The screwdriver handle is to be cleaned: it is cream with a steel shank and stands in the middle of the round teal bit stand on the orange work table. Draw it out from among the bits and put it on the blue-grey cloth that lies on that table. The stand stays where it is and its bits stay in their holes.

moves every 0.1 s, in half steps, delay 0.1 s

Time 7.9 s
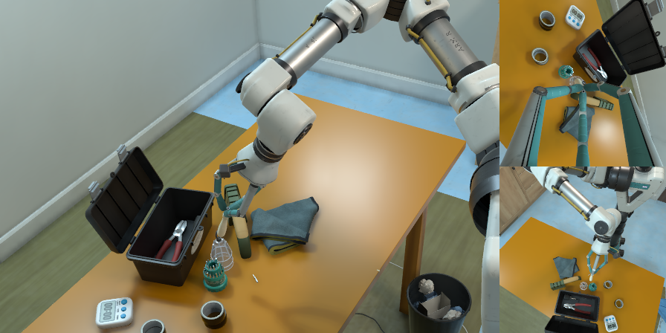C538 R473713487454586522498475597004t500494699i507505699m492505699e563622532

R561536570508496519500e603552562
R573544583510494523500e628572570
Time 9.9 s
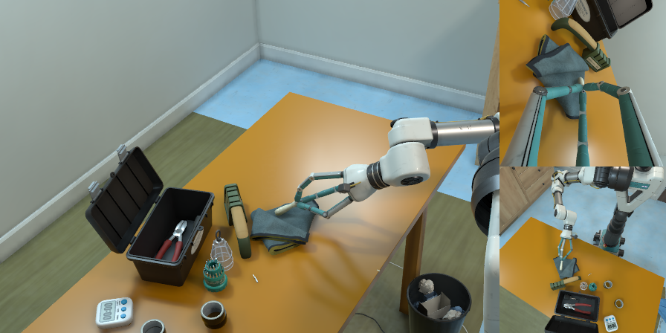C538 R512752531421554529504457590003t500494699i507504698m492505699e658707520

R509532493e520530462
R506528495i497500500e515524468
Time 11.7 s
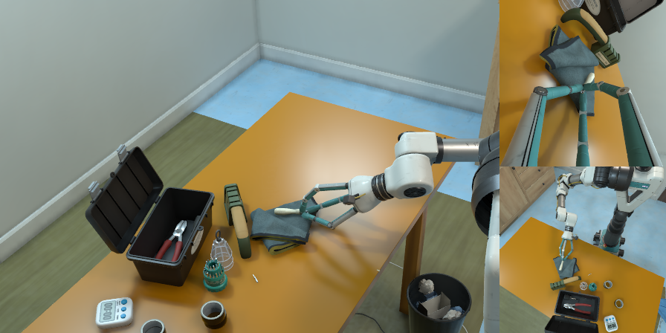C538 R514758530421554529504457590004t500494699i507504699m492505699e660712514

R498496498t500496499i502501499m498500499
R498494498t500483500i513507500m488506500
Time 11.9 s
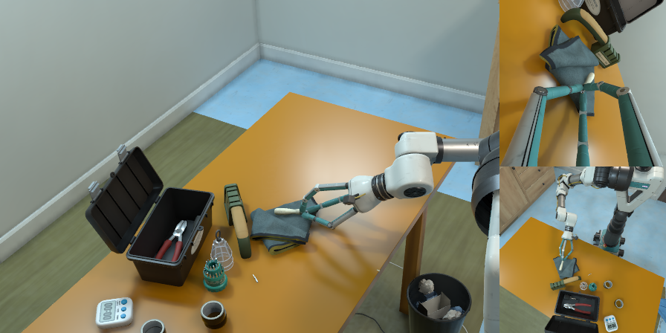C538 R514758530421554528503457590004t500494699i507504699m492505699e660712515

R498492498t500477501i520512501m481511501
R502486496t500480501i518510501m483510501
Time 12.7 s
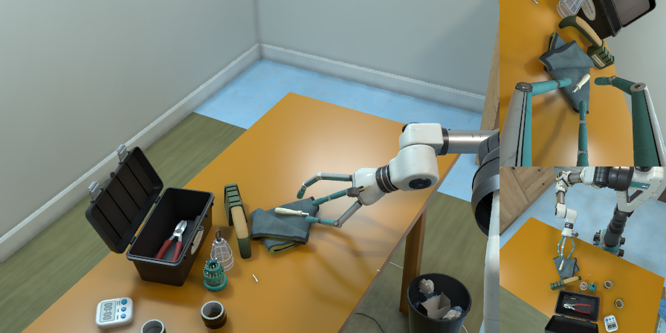C538 R516752529421555528502458591053t500468700i528517699m472516700e662708516

R502434496491500475500
R500428496491500473500
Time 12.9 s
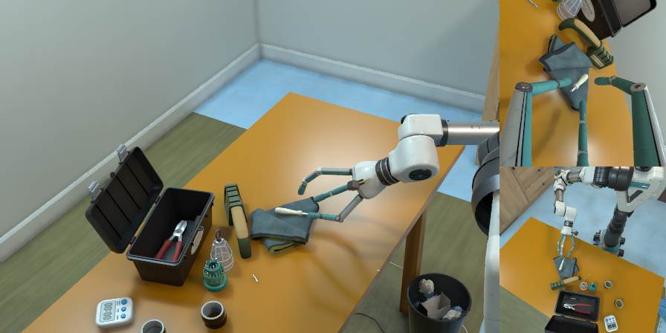C538 R517747529425561526500460592053t500468700i529517699m472516700e659702522

R500428496491500473500
R500440496492500477500
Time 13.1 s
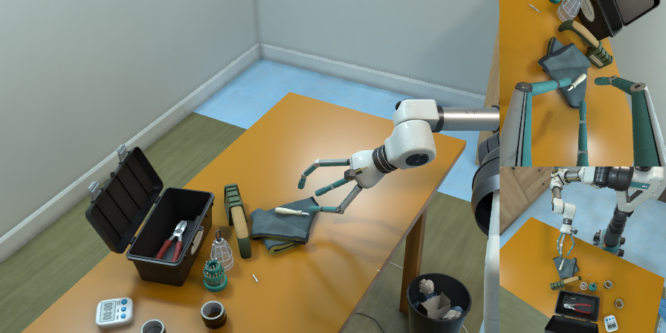C538 R518742529430567525497463593053t500468700i529517699m472516700e655697528

R500456496494500480500
R500474496
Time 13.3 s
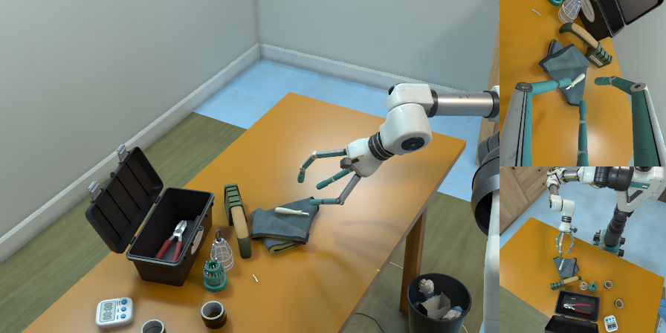C538 R518737528434572523495465594053t500468700i529517699m472516700e651693532

R498486496497500494500
hold
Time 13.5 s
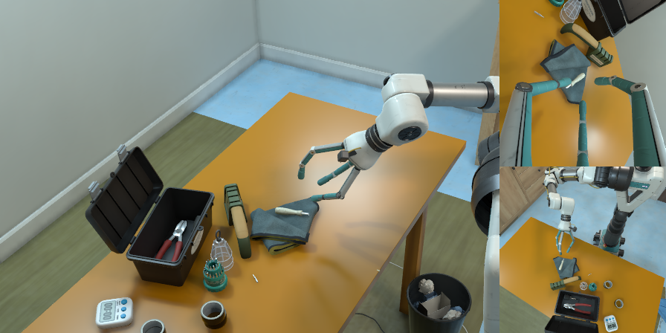C538 R519735528436574523494466594053t500468700i529517699m472516700e650692533

hold
hold
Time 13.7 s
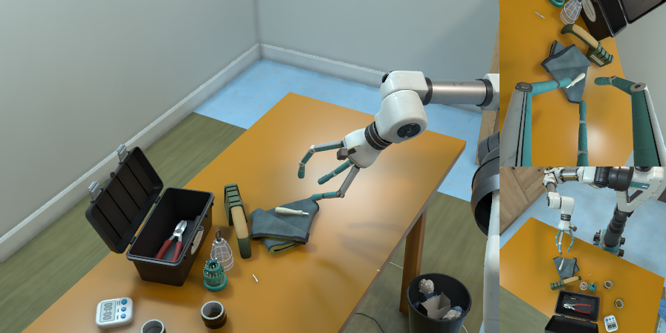C538 R519735528437574522494467594053t500468700i529517699m472516700e649691533

hold
hold
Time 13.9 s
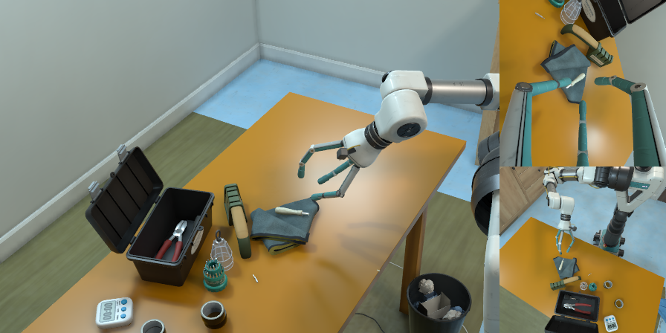C538 R519735528437574522494467594053t500468700i529517699m472516700e649691533

hold
hold
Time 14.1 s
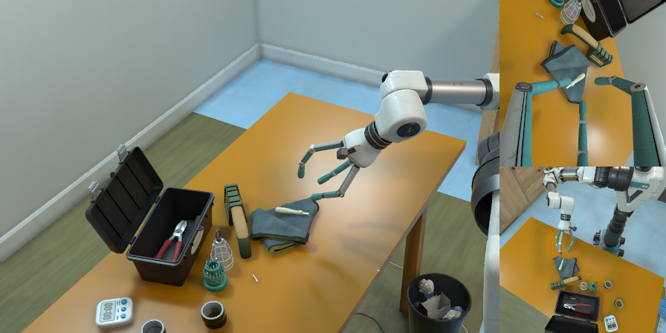C538 R519735528437574522493467594053t500468700i529517699m472516700e649691533

hold
hold
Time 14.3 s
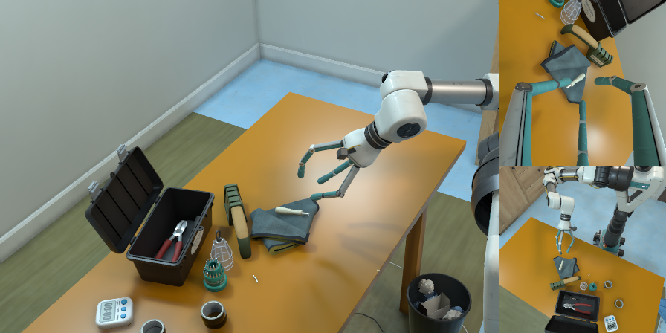C538 R519735528437574522494467594053t500468700i529517699m472516700e649692533

hold
hold
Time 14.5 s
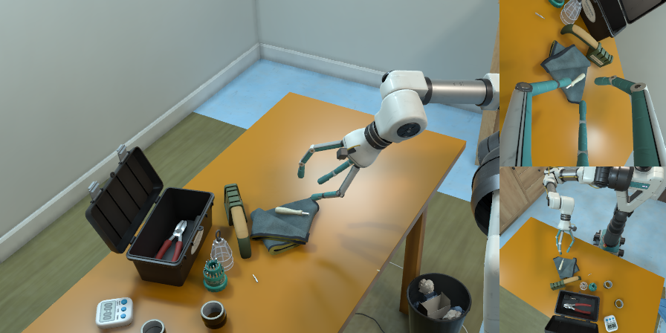C538 R519735528437574522494467594053t500468700i529517699m472516700e649692533

hold
hold
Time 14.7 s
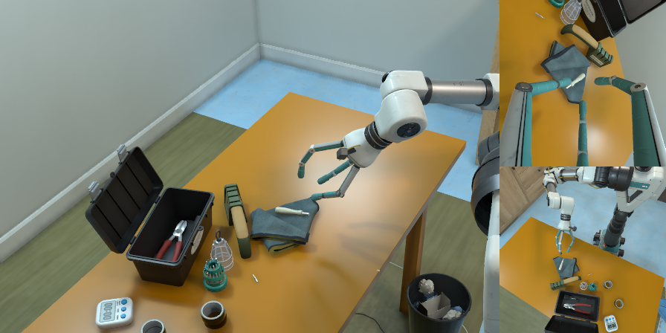C538 R519735528437574522494467594053t500468700i529517699m472516700e649692533

hold
hold
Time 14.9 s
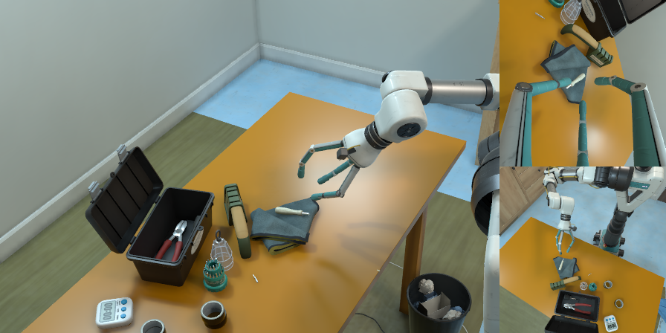C538 R519735528437574522494467594053t500468700i529517699m472516700e649692533

hold
hold
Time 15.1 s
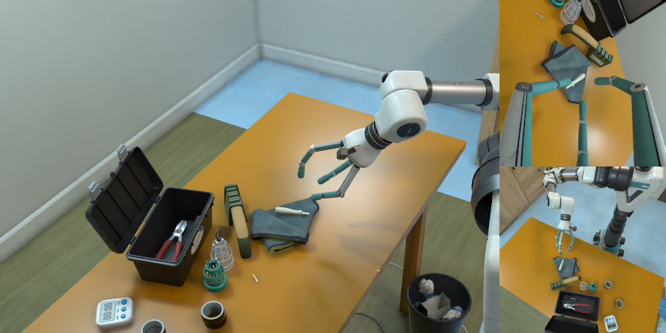C538 R519735528437574522494467594053t500468700i529517699m472516700e649692533

done
